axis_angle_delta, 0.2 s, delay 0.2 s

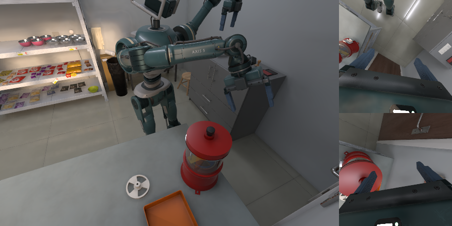R 673 -148 441, 55 3 -83, 81 21 54, 110. L 318 270 567, 0 0 -100, 0 100 0, 110. Base. Camera 763 -653 775, -52 54 -66, 72 70 1

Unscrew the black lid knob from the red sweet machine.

right position: -3.7 -5.2 -3.1; rotation: 0.25 0.58 -0.78 30.9
left position: 0.0 0.0 0.0
base: 0.0 0.0 0.0
